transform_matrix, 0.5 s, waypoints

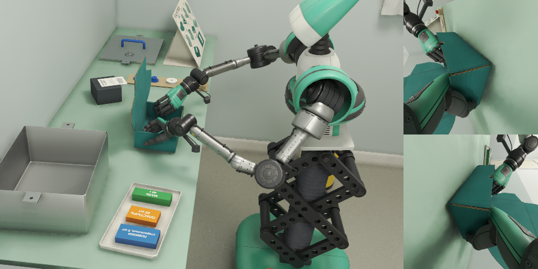R 619 -108 858, 78 -4 -63, 6 100 1, 4, tips 15 39 123, 20 58 125, 4 59 125, -12 60 122, -27 60 109. L 628 120 856, 79 7 -61, 1 99 13, 4, tips 14 -34 124, 20 -54 125, 4 -53 125, -13 -51 120, -27 -54 109. Base. Camera 387 1567 1814, 3 -85 -53, -99 -7 7
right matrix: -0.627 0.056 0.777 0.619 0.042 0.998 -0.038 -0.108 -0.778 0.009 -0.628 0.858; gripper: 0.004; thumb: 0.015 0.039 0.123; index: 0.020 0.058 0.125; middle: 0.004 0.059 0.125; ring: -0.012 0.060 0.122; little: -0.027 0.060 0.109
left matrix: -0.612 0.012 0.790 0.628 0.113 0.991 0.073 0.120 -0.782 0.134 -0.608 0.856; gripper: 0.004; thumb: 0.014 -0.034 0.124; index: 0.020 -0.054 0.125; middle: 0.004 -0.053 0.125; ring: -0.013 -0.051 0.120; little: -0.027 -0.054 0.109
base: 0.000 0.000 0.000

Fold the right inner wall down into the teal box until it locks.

right matrix: -0.624 0.052 0.780 0.642 0.044 0.999 -0.032 -0.108 -0.781 0.014 -0.625 0.843; gripper: 0.000; thumb: 0.019 0.062 0.112; index: 0.020 0.047 0.120; middle: 0.004 0.053 0.122; ring: -0.012 0.057 0.121; little: -0.028 0.060 0.109
left matrix: -0.607 0.001 0.795 0.649 0.107 0.991 0.081 0.120 -0.788 0.134 -0.602 0.842; gripper: 0.000; thumb: 0.018 -0.060 0.113; index: 0.020 -0.039 0.118; middle: 0.004 -0.046 0.122; ring: -0.012 -0.049 0.120; little: -0.027 -0.053 0.109
